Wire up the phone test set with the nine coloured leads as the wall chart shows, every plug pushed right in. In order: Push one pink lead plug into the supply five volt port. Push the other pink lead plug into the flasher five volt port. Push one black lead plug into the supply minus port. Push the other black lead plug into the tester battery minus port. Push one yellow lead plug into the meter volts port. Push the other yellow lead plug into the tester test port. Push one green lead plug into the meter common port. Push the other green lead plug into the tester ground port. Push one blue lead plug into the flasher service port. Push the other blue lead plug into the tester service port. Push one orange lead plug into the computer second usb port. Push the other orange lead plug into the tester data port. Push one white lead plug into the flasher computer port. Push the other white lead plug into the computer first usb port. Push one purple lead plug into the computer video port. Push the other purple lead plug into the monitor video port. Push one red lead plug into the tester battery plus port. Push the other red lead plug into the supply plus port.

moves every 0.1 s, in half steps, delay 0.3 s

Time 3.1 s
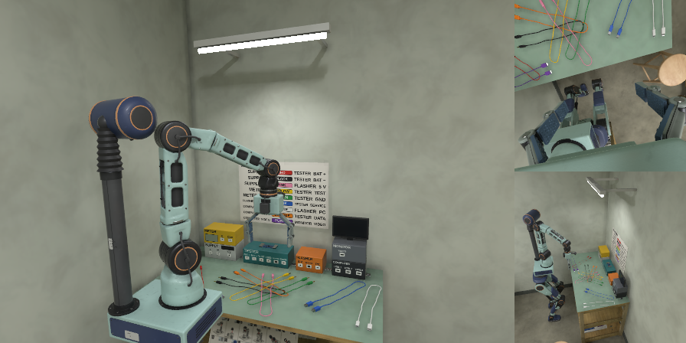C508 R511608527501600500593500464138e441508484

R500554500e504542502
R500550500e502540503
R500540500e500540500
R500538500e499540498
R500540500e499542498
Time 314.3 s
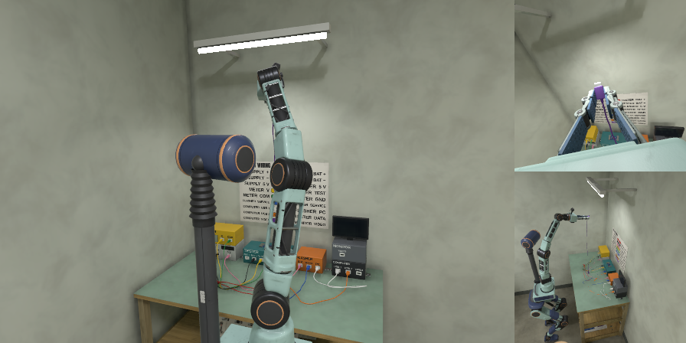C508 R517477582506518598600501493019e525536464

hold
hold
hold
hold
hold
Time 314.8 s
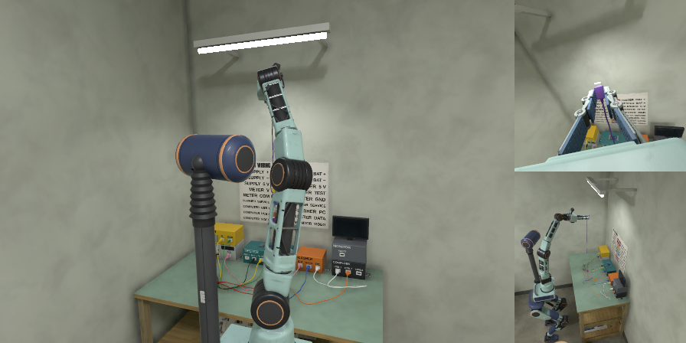C508 R517477582506518598600501493019e525536464

hold
hold
hold
hold
hold
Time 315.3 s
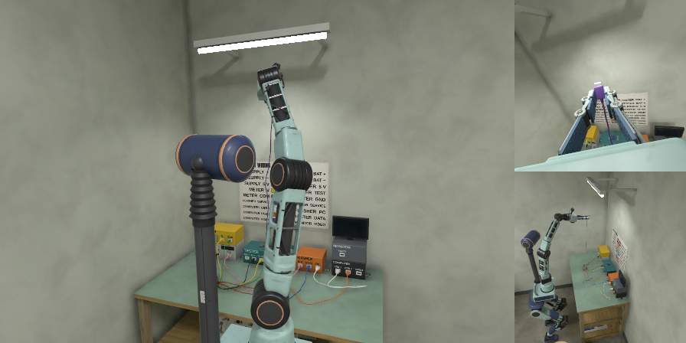C508 R517477582506518598600501493019e525536464

hold
hold
hold
hold
hold
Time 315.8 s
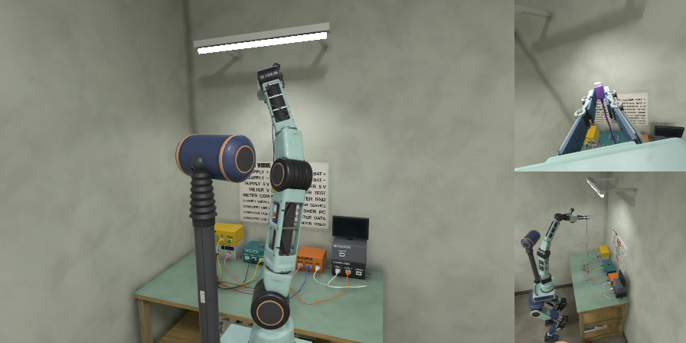C508 R517477582506518598600501493019e525536464

hold
hold
hold
hold
hold
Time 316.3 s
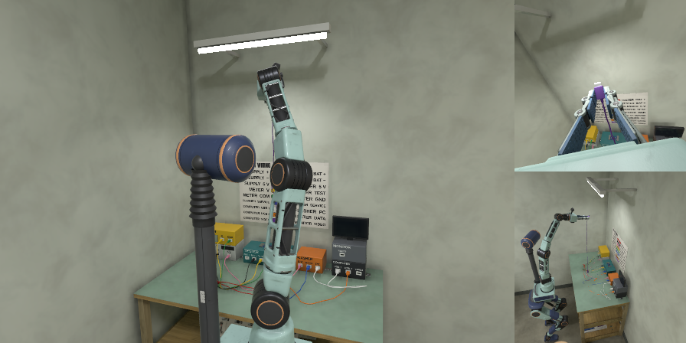C508 R517477582506518598600501493019e525536464

hold
hold
hold
hold
R510500503500502500500
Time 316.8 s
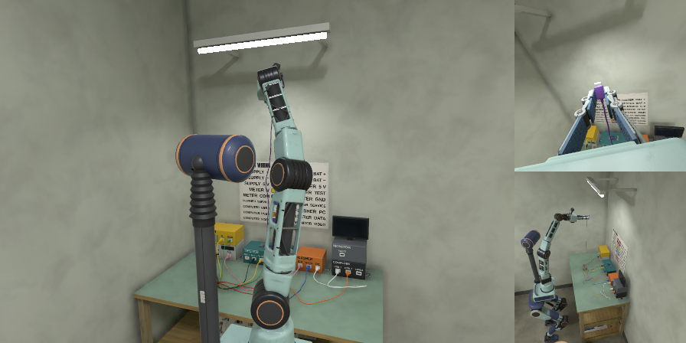C508 R517477582506518598600501493019e525536464

R519502505500504500500
R532502508503506500500
R543502510503508500500
R549504510503510500500
R546502510503510500500
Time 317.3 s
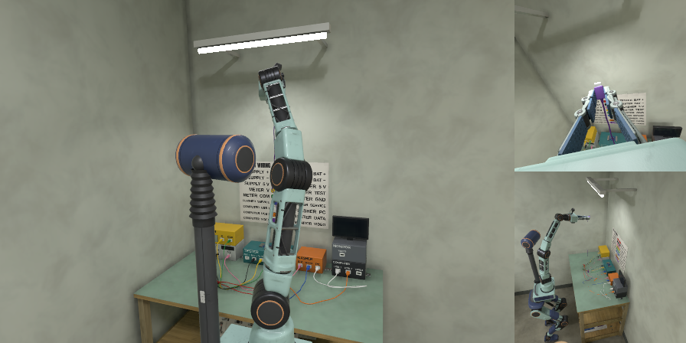C508 R520477583508518598600501491019e525536464

R546502510502510499500
R546504510502510499500
R544504511503510500500
R546502510503510500500
R546502510502510499500
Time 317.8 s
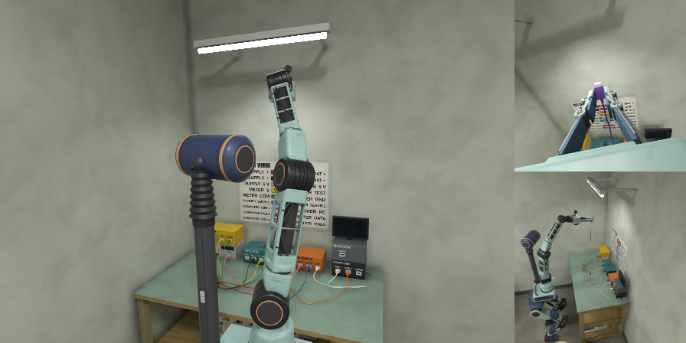C508 R533478585517516597599501483019e527536463

R547506512502510499500
R544526511496510501500e513502507
R547550512485510504500e516504511
R548580513475508507500e514504517
R544602511467508510500e516506523
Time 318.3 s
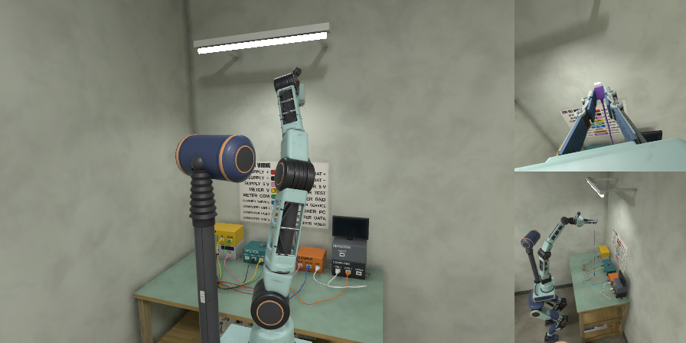C508 R545479588526515596597501474019e527536464

R537608509464508513500
R525600506466506511500
R512572503475504510500
R504544499484502505500
R499528498488500504500
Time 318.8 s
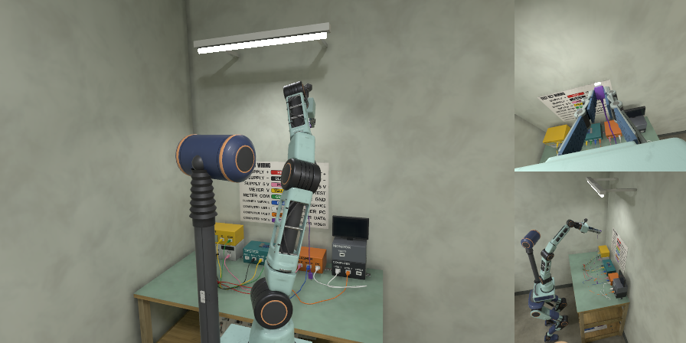C508 R557503591530540586594501467019e532538469

R500522500490500503500
R501520502491500502500
R498520501492500503500
R499520498492500503500
R500524497491500505500
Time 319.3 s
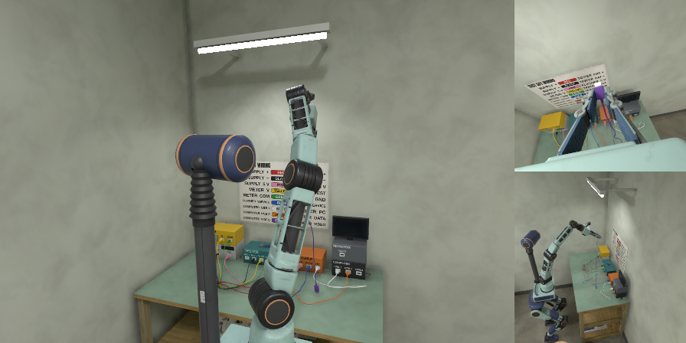C508 R558514592529553579594501465019e534539475

R499538486484500505500
R495556471476500508500
R489580453464502513500
R486598437457502516500
R487610429452502517500
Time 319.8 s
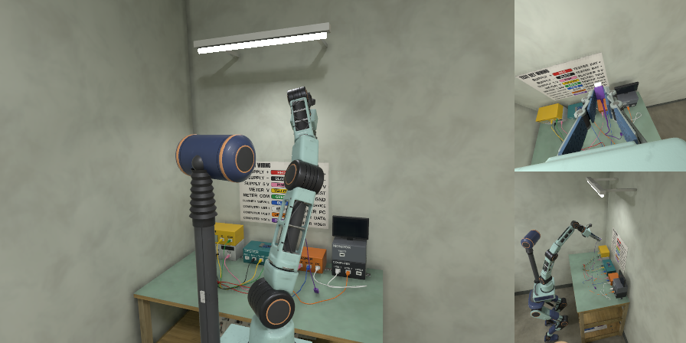C508 R557524589526565571594501465019e536540477

R493612427455504517500
R502618430459506516500
R514618436467508513500
R530620441477512510500
R542618447486514508500
